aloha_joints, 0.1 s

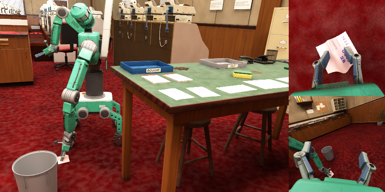R joints 139 -6 4 128 -69 84 -143, 433 -37 771, 25 96 -7, 86 -26 -43, 116. L joints 23 29 64 48 -22 24 141, 243 397 14, 34 5 -94, 15 -99 0, 43. Torso joints 8. Base. Camera -120 1989 1082, -16 -93 -32, -99 15 5
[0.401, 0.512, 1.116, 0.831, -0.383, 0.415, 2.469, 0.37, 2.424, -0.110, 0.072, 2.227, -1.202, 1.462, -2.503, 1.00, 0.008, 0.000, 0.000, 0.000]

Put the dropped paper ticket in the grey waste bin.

[0.385, 0.492, 1.126, 0.785, -0.406, 0.402, 2.488, 0.28, 2.426, -0.111, 0.073, 2.226, -1.201, 1.460, -2.500, 1.00, 0.008, 0.000, 0.000, 0.000]
